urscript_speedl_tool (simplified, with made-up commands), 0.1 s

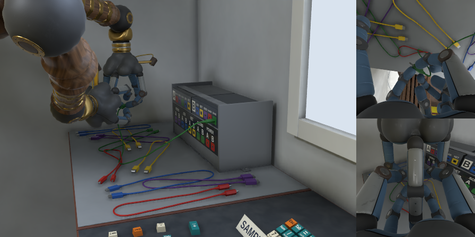R -192 225 1160, 29 17 94, 64 70 -32, 39, tips 0 -29 179, 30 0 179, 0 30 179, -30 0 179. L -180 245 1202, 0 100 0, 96 0 -29, 7, tips 0 13 162, 124 0 173, 0 -14 162, -123 0 174. Base. Camera 1209, -1 23 97, 100 3 0

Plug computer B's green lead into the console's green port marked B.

right: speedl(in_tool([-0.014, 0.016, 0.036, 0.00, 0.00, 0.00]), a=5)
right: rq_move(216)
right: set_thumb([0.000, 0.019, 0.000])
right: set_index([-0.016, 0.000, 0.001])
right: set_middle([0.000, -0.026, 0.001])
right: set_ring([0.016, 0.000, 0.001])
left: speedl(in_tool([0.000, 0.000, 0.000, 0.00, 0.00, 0.00]), a=5)
left: rq_move(255)
left: set_thumb([0.000, 0.000, 0.000])
left: set_index([0.000, 0.000, 0.000])
left: set_middle([0.000, 0.000, 0.000])
left: set_ring([0.000, 0.000, 0.000])
set_base([0.000, 0.000, 0.00])
